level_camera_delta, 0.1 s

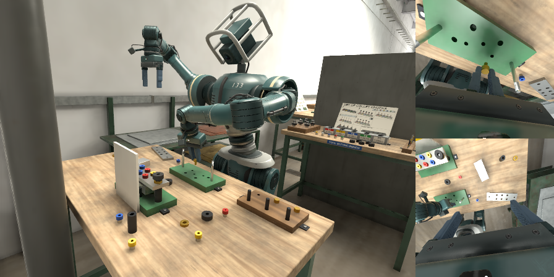R -248 26 1028, 0 100 0, -69 0 72, 110. L -34 318 905, 19 93 31, -85 0 52, 17. Base. Camera 402, 1 25 97, 100 -5 0

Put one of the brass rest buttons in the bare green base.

R500500500 L489516506499500501483 B500500500
